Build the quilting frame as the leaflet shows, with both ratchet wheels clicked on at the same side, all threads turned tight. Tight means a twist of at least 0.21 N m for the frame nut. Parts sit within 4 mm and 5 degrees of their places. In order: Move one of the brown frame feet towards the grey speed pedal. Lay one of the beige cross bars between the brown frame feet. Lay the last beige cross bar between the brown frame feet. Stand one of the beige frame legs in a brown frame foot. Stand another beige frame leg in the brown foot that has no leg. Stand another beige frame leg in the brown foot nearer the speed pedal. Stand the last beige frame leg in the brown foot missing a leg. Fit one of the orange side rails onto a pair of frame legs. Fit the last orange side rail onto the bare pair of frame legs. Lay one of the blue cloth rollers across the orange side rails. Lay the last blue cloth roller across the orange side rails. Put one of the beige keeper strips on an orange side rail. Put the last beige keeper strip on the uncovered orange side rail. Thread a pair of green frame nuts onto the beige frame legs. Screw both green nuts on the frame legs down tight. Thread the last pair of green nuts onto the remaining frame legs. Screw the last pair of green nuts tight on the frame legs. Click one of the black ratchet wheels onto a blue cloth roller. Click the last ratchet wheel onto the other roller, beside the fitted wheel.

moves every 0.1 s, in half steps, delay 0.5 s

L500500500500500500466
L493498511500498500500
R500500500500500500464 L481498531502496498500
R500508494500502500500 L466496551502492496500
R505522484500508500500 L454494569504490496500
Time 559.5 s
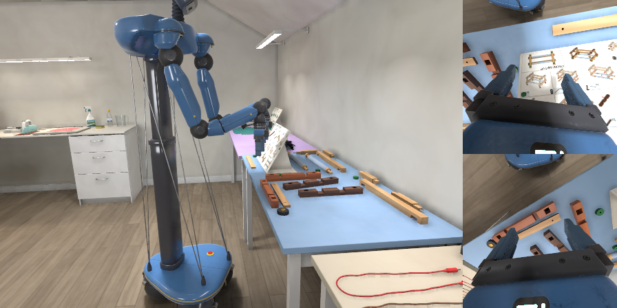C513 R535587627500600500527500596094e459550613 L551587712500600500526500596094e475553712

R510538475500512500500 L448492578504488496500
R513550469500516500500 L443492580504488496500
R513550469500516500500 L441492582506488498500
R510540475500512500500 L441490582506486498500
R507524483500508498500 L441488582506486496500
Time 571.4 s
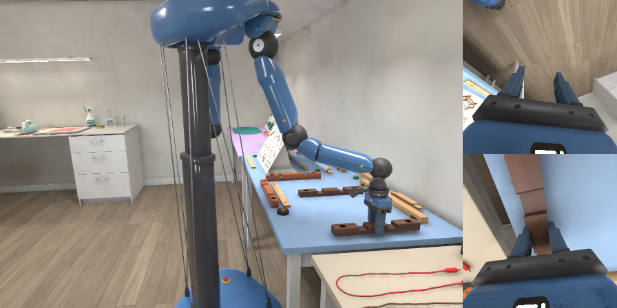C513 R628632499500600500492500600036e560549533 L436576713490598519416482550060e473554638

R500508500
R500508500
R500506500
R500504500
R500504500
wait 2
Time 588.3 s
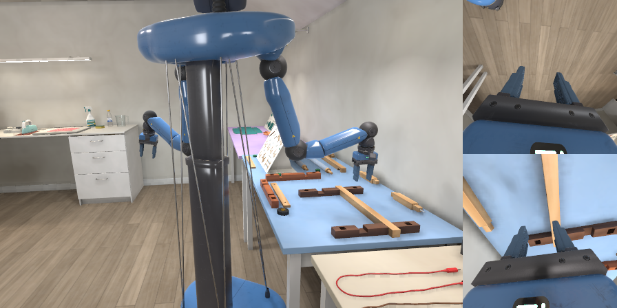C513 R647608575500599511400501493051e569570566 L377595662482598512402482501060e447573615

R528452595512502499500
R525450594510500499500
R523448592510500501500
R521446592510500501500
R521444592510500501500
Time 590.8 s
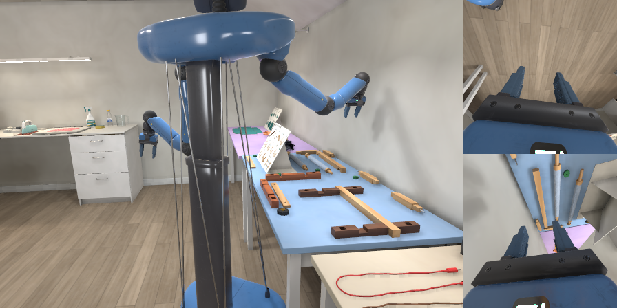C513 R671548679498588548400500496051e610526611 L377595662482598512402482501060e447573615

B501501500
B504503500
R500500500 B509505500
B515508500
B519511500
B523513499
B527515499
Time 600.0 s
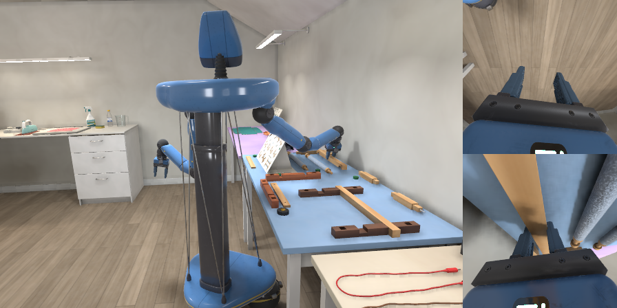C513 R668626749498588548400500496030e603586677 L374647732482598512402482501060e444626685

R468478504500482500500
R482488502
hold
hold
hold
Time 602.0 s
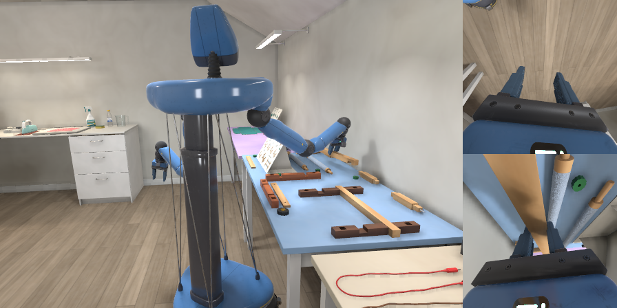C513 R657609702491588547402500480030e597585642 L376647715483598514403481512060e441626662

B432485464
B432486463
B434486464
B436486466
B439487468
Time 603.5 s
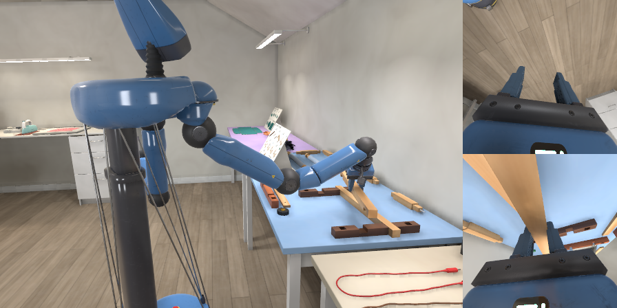C513 R626609541509588547401501517030e547585506 L369647655490598519414482547060e410626583

hold
hold
hold
hold
R491504514500494500500
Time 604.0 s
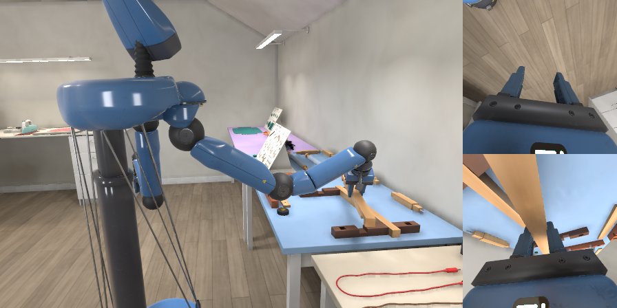C513 R620609528510588547402501520030e539585493 L367647650490598520415482550060e405626575

R482514536500488500500
R475522556500480500500
R469526568500476500500
R466522568500474500500
R469518558501476502500
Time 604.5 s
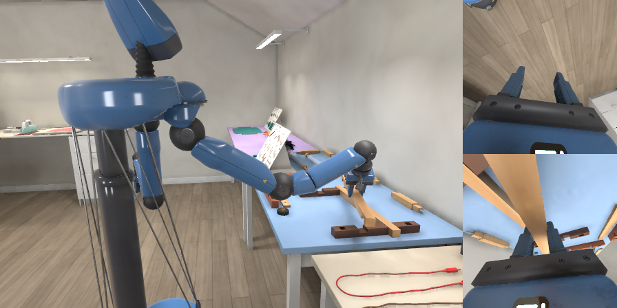C513 R620609528510588547402501520030e539585493 L367647650490598519415482550060e405626575

R480516537503482500500
R490518517502490499500
R495522506500496500500
R497524500
R499516498
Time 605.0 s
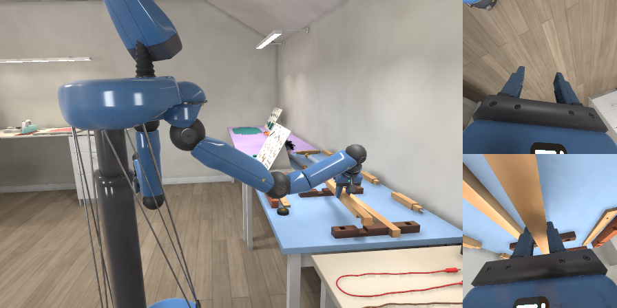C513 R612616545499588547400500499030e537586500 L367647651490598519415482550060e405626575

hold
R500498500
hold
hold
hold
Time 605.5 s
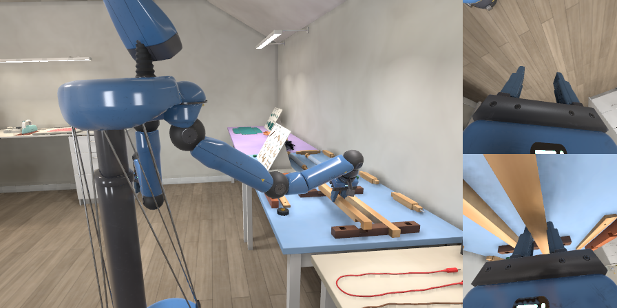C513 R610622549496588548400500492030e536586502 L367647650490598519415482550060e405626575

hold
hold
R500496500
hold
R500496500
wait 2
R500502500
R500506503500502500500
R500508503
R500510500
R499510498
R499512498
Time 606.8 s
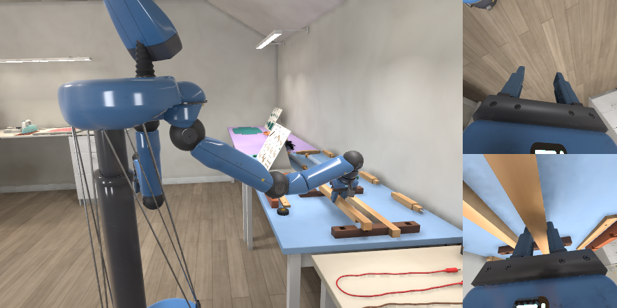C513 R610623549496588548400500492030e536586502 L367647650490598519415482550060e405626575

R499514498
R500512500
R500512500
R500510500
R499506498
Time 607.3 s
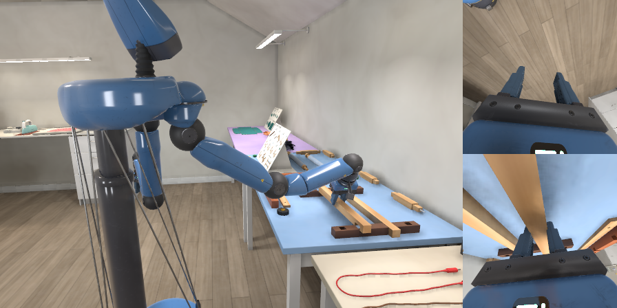C513 R611626549496588548400500493030e536587502 L367647650490598519415482550060e405626575

hold
R500498500
hold
R500498500
R500502500
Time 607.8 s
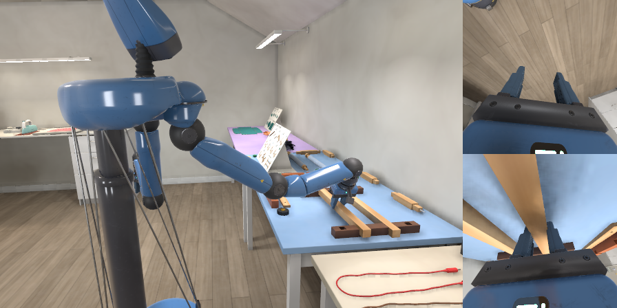C513 R611630549496588548400500493030e536587502 L367647650490598519415482550060e405626575

R500508500
R499510498
R499506498
R500502500
R500502500
hold
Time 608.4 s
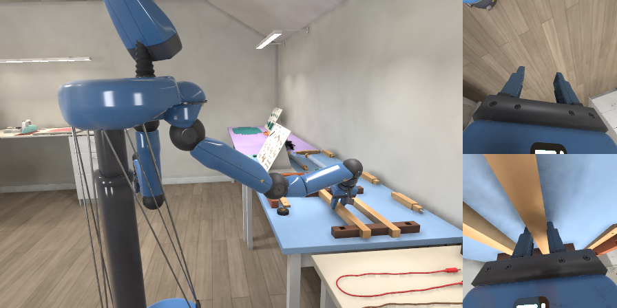C513 R611631549496588548400500493030e536588502 L367647650490598519415482550060e405626575

hold
R500504500500500500520
hold
hold
hold
hold
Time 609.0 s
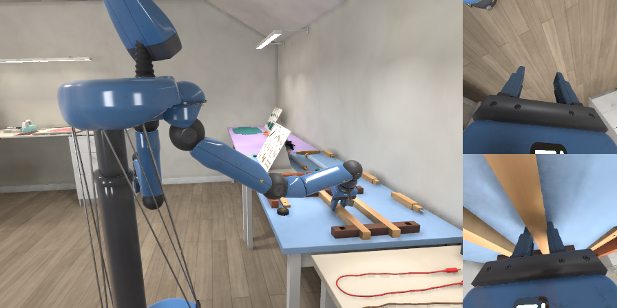C513 R611632549496588548400500493030e535588502 L367647650490598519415482550060e405626575

hold
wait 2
R500486500
R500464500
R499448498501502502503
R499446496502506503500
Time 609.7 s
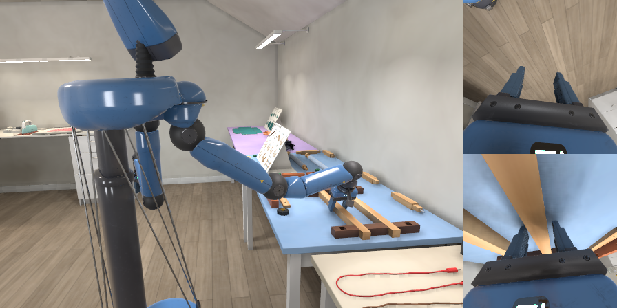C513 R611633549496588548400500493050e535588502 L367647650490598519415482550060e405626575

R502454486500512507500
R503466478502522513500
R506476471503528518500
R505482464504530519500
R504486459504532519500
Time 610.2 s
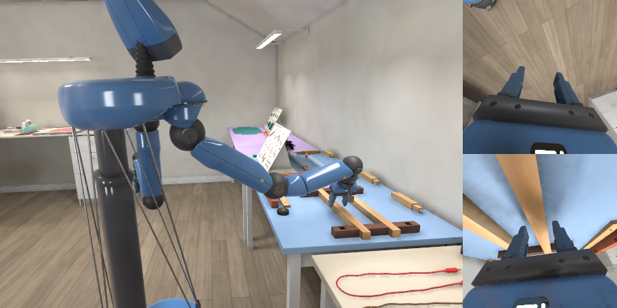C513 R611626549496588548400500493050e536587502 L367647650490598519415482550060e405626575

R502490456504532519500
R504490455503530518500
R504492452503530518500
R504494452504530519500
R503494450504530519500
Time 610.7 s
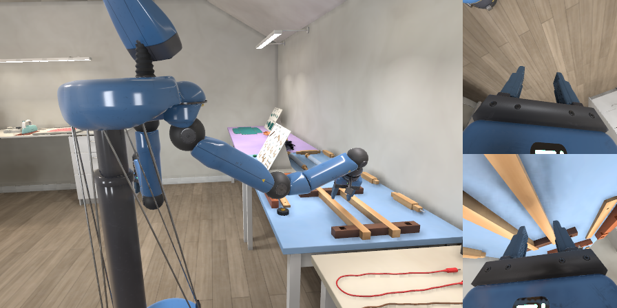C513 R612617543496586551402487514053e538586498 L367647650490598519415482550060e405626575

R503494450503530520500
R501494449502532519500
R501494449503532518500
R501494449504530519500
R501494449504530519500
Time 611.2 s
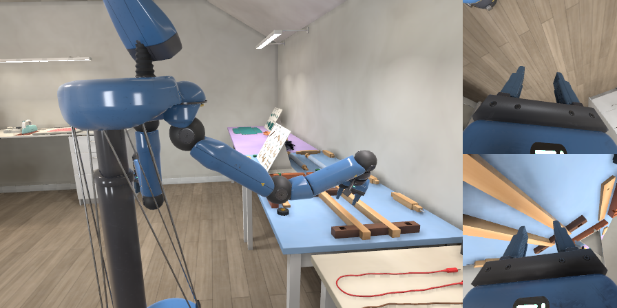C513 R613615530497583555414469542053e538587491 L367647650490598519415482550060e405626575

R501494449503530518500
R501494449503530518500
R501494449504530519500
R500496447504530519500
R500494447504530519500
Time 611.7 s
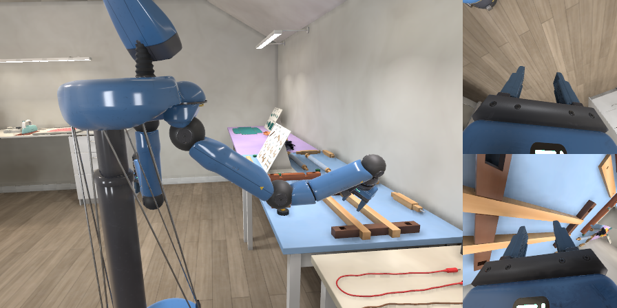C513 R613613516499581559438454563053e537588483 L367647650490598519415482550060e405626575

R499494448503530518500
R499494448502530519500
R499494448503530520500
R500494450503530518500
R500496457504526515500
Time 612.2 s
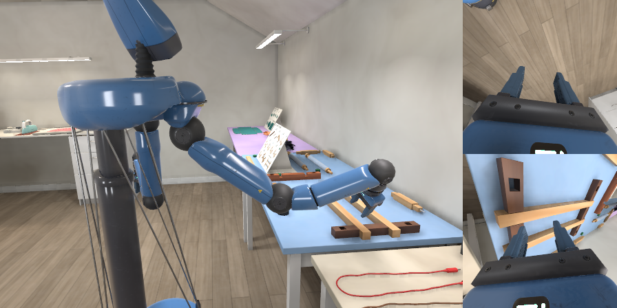C513 R614612501503579562468442575053e536589475 L367647650490598519415482550060e405626575

R499496468504520512500
R498498481502512509500
R498500491
hold
hold
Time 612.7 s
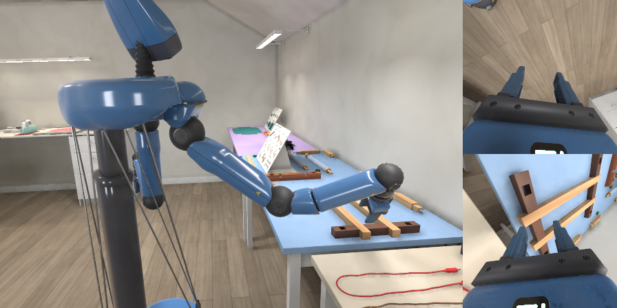C513 R613610487507578563502437578053e535588468 L367647650490598519415482550060e405626575

hold
hold
B502500501
B505499505
B510498509
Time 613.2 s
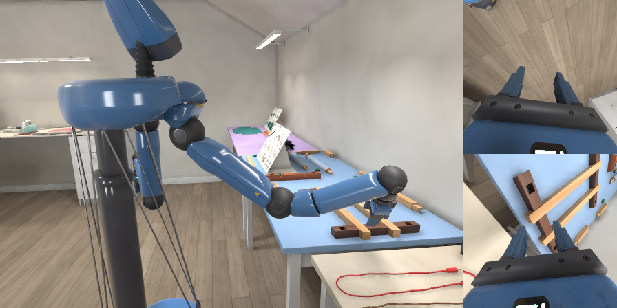C513 R613610482508577563514436576053e535588465 L367647650490598519415482550060e405626575

B515497514
B519496519
B523495523
B528494527
B531494531
B534494534
B537493536
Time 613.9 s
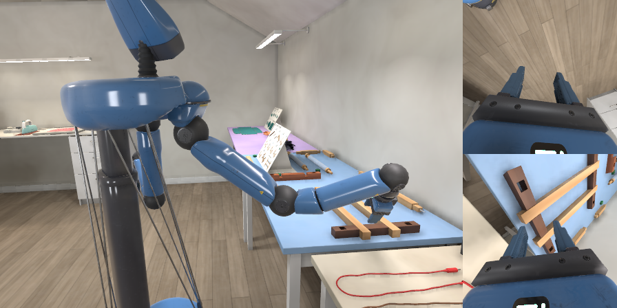C513 R618610488507577564511436576053e540588470 L367647651490598519414482548060e407626576

B539492538
B540492539
B541493540
R500498500 B541493541
B541492541
